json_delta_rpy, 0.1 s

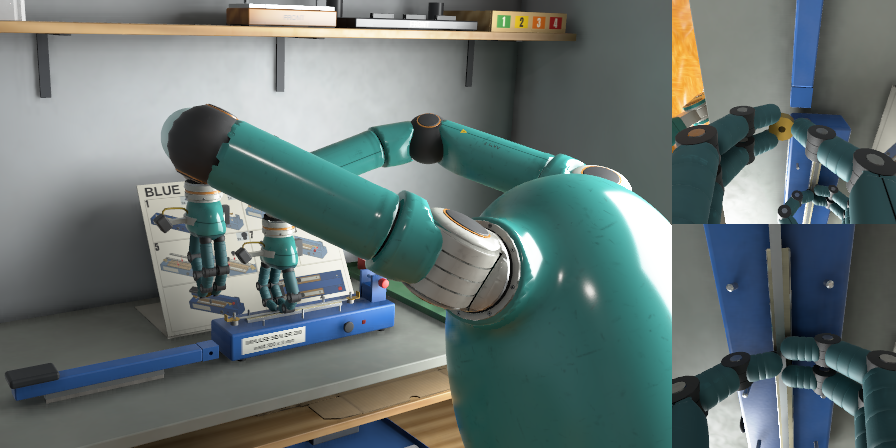R 523 43 62, -5 1 -100, 95 -31 -5, 0, tips 0 -10 129, 12 6 130, -12 5 131. L 522 223 156, -1 -1 -100, 95 -32 0, 8, tips 0 14 145, 12 -11 146, -12 -12 146. Base. Camera -426 1056 578, 61 -75 -24, -77 -64 2

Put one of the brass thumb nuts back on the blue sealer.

{"right": {"grip": 0.03, "thumb": {"thumb_x": 0.0, "thumb_y": -1.5, "thumb_z": 0.1}, "index": {"index_x": 0.0, "index_y": 1.5, "index_z": 0.0}, "middle": {"middle_x": 0.0, "middle_y": 1.5, "middle_z": 0.0}}, "left": {"grip": 0.00}}
